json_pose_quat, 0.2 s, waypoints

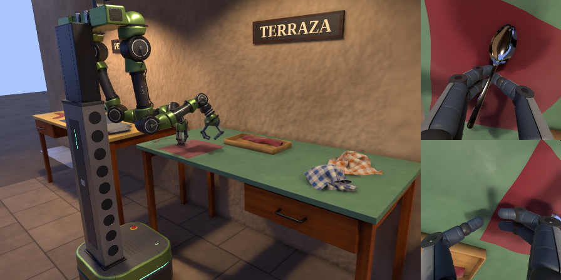R 470 -325 882, -3 4 -100, -54 84 5, 22, tips 0 -20 130, 12 19 131, -12 19 131. L 429 -103 829, 0 0 -100, 97 23 0, 0, tips 0 4 144, 12 -4 146, -12 -4 146. Base. Camera -742 -1586 1355, 67 70 -26, 72 -70 -4
{"right": {"position": [0.470, -0.325, 0.882], "rotation": [0.007, 0.280, -0.960, -0.023], "gripper": 0.022, "thumb": [0.000, -0.020, 0.130], "index": [0.012, 0.019, 0.131], "middle": [-0.012, 0.019, 0.131]}, "left": {"position": [0.429, -0.103, 0.829], "rotation": [0.002, -0.622, -0.783, -0.002], "gripper": 0.000, "thumb": [0.000, 0.004, 0.144], "index": [0.012, -0.004, 0.146], "middle": [-0.012, -0.004, 0.146]}, "base": [0.000, 0.000, 0.000]}

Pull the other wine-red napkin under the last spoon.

{"right": {"index": [0.012, 0.020, 0.130], "middle": [-0.012, 0.019, 0.130]}, "left": {"position": [0.428, -0.117, 0.827], "rotation": [0.002, -0.608, -0.794, -0.002], "thumb": [0.000, -0.002, 0.141], "index": [0.012, 0.001, 0.144], "middle": [-0.012, 0.001, 0.144]}}
